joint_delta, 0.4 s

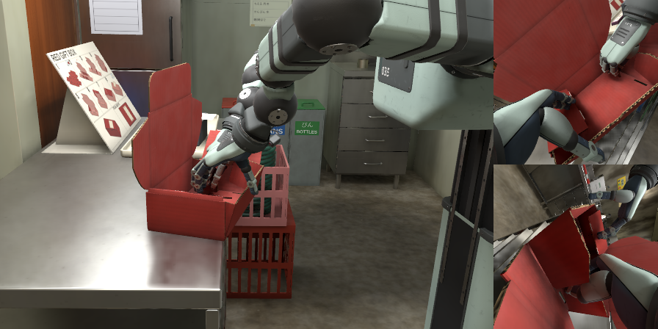R joints 83 64 66 124 16 24 -125, 436 -164 874, 37 -9 -93, 40 91 8, 0, tips 12 33 104, 18 43 105, 3 42 104, -11 40 102. L joints 100 27 66 121 43 31 -23, 419 -4 925, -10 -20 -97, -93 38 2, 81, tips 12 11 103, 17 -88 104, 5 -95 104, -2 -88 102. Torso joints 773. Base. Camera 499 829 1244, -13 -94 -31, -99 13 2

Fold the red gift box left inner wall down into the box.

R501503499501503493500500t500528485i497477486m501495497r501496498 L446579488549348607322500t500500500i500498499m498505501r493497500 B500500500
